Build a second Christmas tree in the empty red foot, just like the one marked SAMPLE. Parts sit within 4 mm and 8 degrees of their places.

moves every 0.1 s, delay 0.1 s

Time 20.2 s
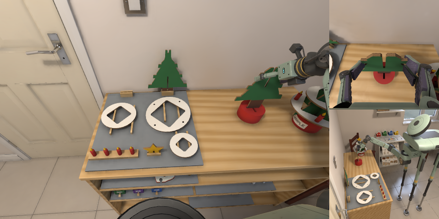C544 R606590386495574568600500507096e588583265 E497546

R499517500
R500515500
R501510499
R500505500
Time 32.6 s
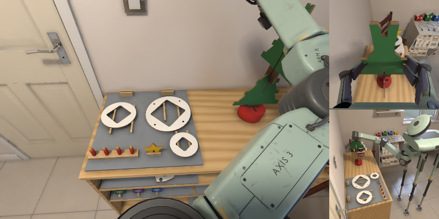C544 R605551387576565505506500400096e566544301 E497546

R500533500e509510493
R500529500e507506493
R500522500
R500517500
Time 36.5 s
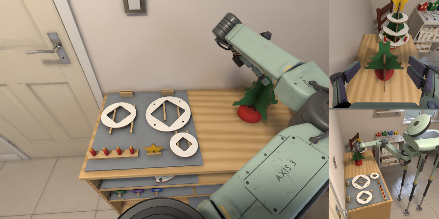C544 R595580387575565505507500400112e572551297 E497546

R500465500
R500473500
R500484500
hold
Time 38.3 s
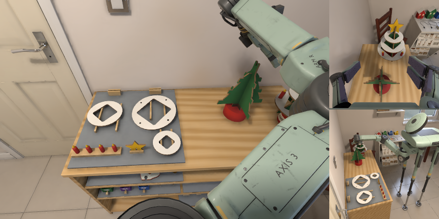C544 R595564386575565505506500400112e569543297 E497546

B491455501
B492457501
B492457501
B493461501
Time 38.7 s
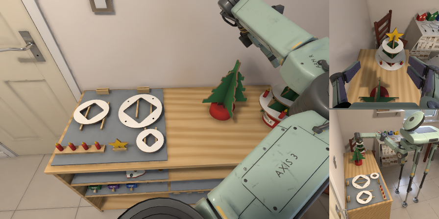C544 R595564386575566505506500400112e568543298 E497546

B493464501
B494468501
B495473501
B496477501
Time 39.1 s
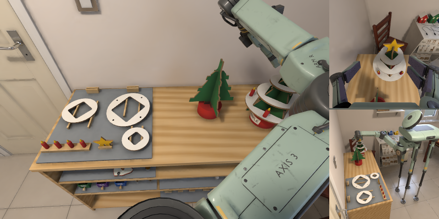C544 R595564386575566505506500400112e568543297 E497546

B497484500
B498491500
hold
hold
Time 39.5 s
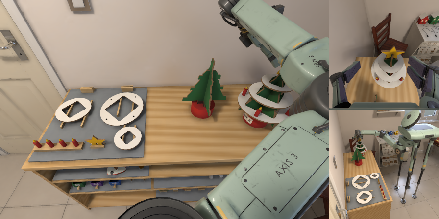C544 R595564386575566505506500400112e568543297 E497546

hold
hold
hold
R494501496500498500460
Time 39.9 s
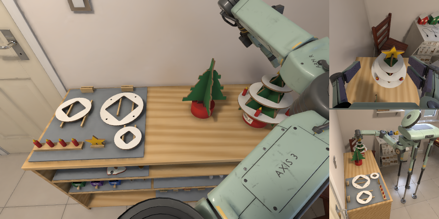C544 R595564386575566505506500400112e568543297 E497546

R486501491500496500460
R474502484500493501460
R464503478500490502460
R456504474499487502460
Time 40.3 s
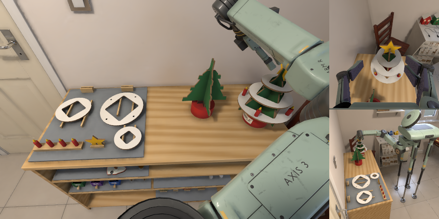C544 R587564382575566511514500401097e571542293 E497546

R452505472499486502460
R450506473499486502460e506489477
R450507475499486502461e503487480
R450508477498486502500
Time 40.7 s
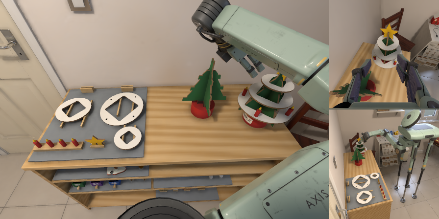C544 R568566371570567525533500406061e576541283 E497546

R448510478498485503500
R448510480498486503500
R446510481498485503500
R447510483498485502500
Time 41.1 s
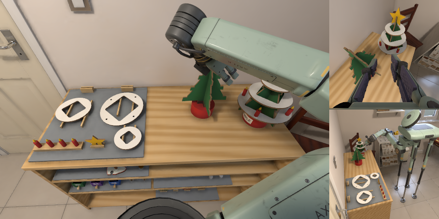C544 R547570362562569537552500414036e576540279 E497546

R446512484499485502500e494494507
R446513485499485502500e490486507
R445513486498485502500e488488513
R444514487498484502500
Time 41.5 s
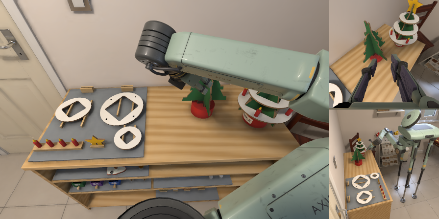C544 R525575355551571549569500427036e574537282 E497546

R446516489498485502500
R446516489498485502500
R445516489497485502500e481502533
R447516490498485502500e479508536
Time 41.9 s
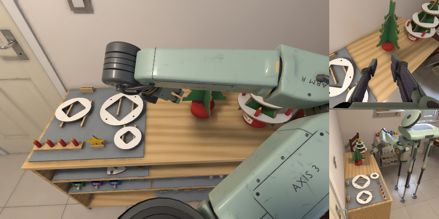C544 R503581350539573557583500444036e568535292 E497546

R447518491498484502500e476507535
R447519491498484501500e472503534
R446519491498484501500e468501533
R446519491498485501500e466502532
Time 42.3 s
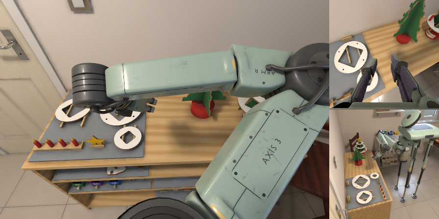C544 R481588346525575562593499463036e558537306 E497546

R447520491498485501500
R448521491498485501500
R447521491498485501500
R449521491498486501500
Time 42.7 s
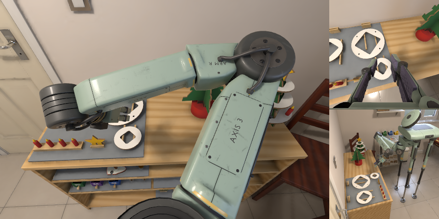C544 R460597342512576564599499483036e542537319 E497546

R448523490498485501500
R450523490498485501500
R449523489498485501500
R450524489498485501500
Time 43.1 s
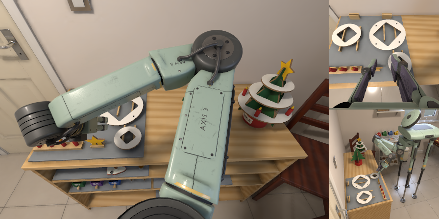C544 R438606338498578563600499503036e525540328 E497546

R451525488498486500500
R453524488498486500500
R457522489499487501500
R467517492499490501500
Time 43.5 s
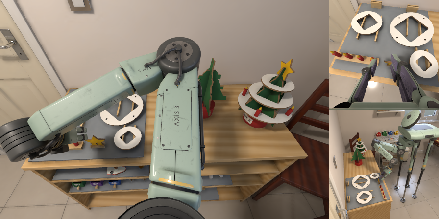C544 R419616333487580559597499523036e508545334 E497546

R478511494499494501500
R490504498
R497502500500499500500
R500500501500499500500
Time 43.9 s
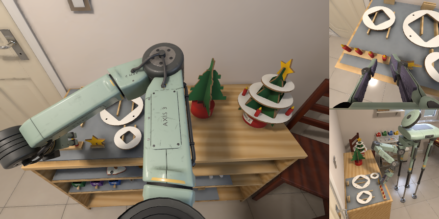C544 R411620331482580557595500530036e500549336 E497546

hold
hold
R500503501
R500507503
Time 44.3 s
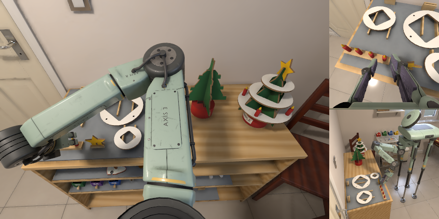C544 R411620331481580557595500531036e500549336 E497546

R499513506
R498517508
R498520510
R498519510
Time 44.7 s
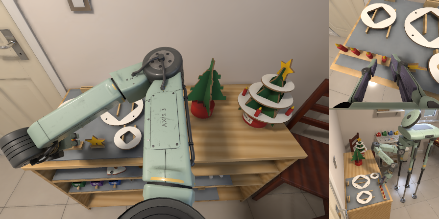C544 R410626334482580557595500531036e500552337 E497546

R497516510
R497512509
R498509506
R499506504
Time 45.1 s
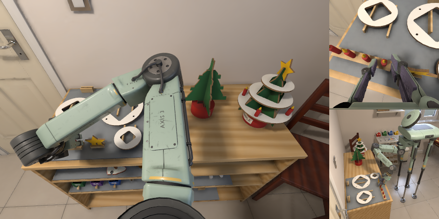C544 R409632338482580557595500531036e499556338 E497546

hold
hold
hold
R500500500500500500473
hold
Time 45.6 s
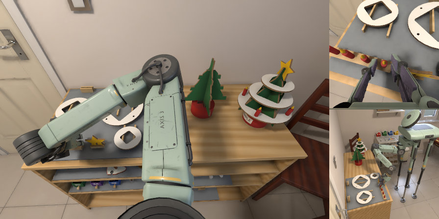C544 R409633338481580557595500531036e499557338 E497546

hold
hold
hold
hold
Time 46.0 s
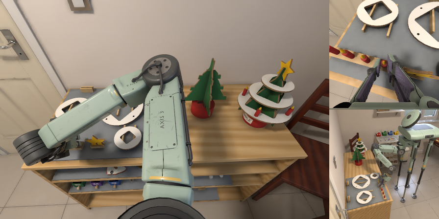C544 R409633338481580557595500531016e499557338 E497546

hold
hold
R500498500
R500495500
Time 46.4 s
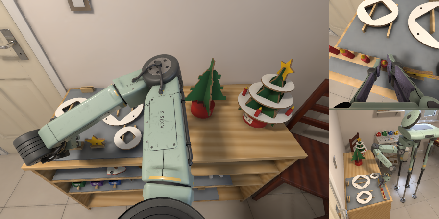C544 R409633338482580557595500531015e499557338 E497546

R500489500
R500483500
R500481500
R500484500
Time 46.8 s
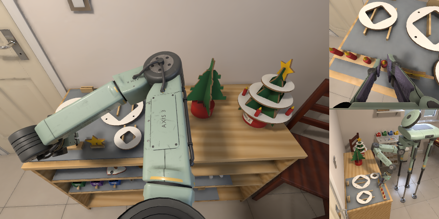C544 R409628338481580557595500531015e500555337 E497546

R500490500
hold
hold
hold
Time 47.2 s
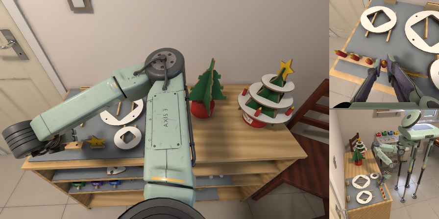C544 R409624338482580557595500531015e501552337 E497546

R504500506
R509500513
R516499526
R523499535501500499500
R529499542501500498500e535493493
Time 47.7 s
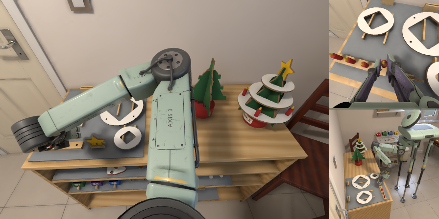C544 R412624343482580557595500531015e506553337 E497546

R532499542501501498500e536494492
R537498538501501498500e538495490
R542498531502500498500e540496487
R547498524502500497500e542494484
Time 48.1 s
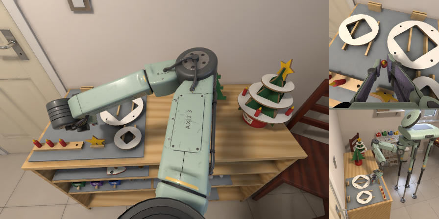C544 R425624360484580558595497530015e521551333 E497546

R550498520502500497500e544492480
R552498518502501497500e545495478
R552499517502501497500e546512479
R547501515502501497500e542515480
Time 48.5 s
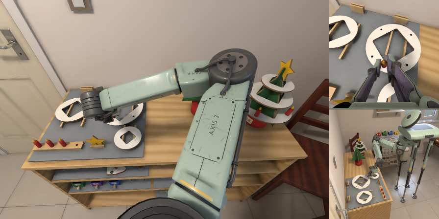C544 R445623369487578561595492530015e539548326 E497546

R540505515
R524510511501500498500
R509513507
R501510504
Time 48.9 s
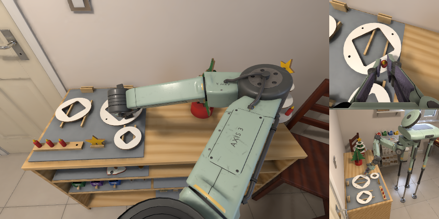C544 R461625375490578562595489529015e553553319 E497546

hold
hold
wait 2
R500501500
R500502500500500501500
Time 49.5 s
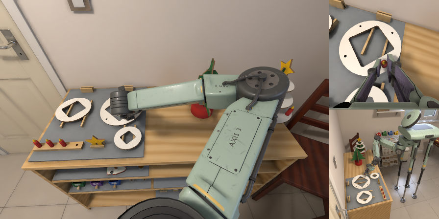C544 R461627376490578562595489529015e552555319 E497546

R500503499
R500504499
R500505500
R501505501
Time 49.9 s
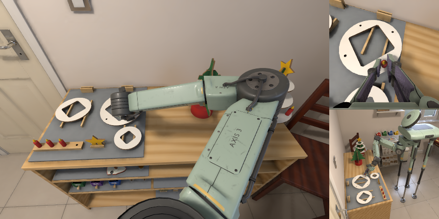C544 R461628376490578562595489529015e553556319 E497546

R501505501
R501505500
R500505500
R500504500
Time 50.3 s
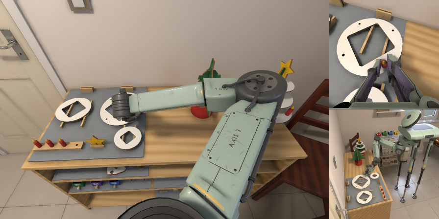C544 R462630376490577562595489529015e553557320 E497546

hold
hold
hold
R500500500500500500513
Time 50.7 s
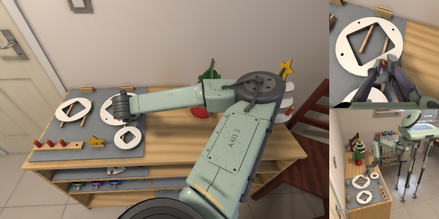C544 R462631376490577562595489529015e553558320 E497546

hold
hold
hold
hold
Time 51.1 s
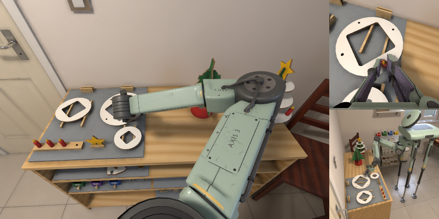C544 R462631376490577562595489529015e553558320 E497546

hold
hold
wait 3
R500496498
R501492496
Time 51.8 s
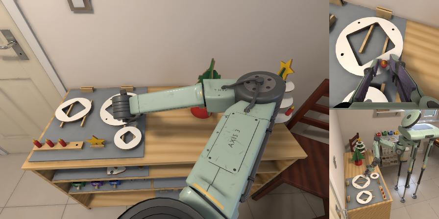C544 R462631376490577562595489529028e553558320 E497546

R501484492
R501478489500499500500
R495475485500498500500e501481493
R488478482500496501500e497485496
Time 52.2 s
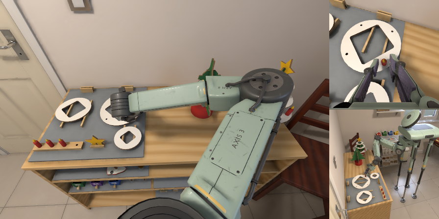C544 R462625373489577562595489530028e554554318 E497546

R475484478501493502500e491491503
R465489475501491502508e485497510
R457492472501489503500e480499514
R455494471501488503500e478500515
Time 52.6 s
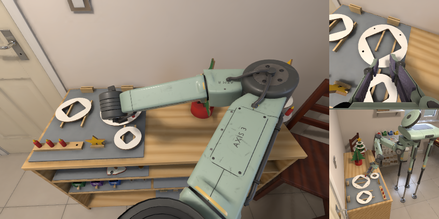C544 R453618364482576562592491538028e551550319 E497546

R454494471501488504500
R454494471501488503500
R454497470501488503500
R454500470500488504500
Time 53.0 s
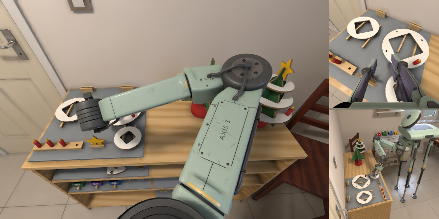C544 R435615352469575559585494552036e541550325 E497546

R455505471500488504500e470509517
R456510472500488504500e467510516
R459512473500489503500
R463512475500490503500
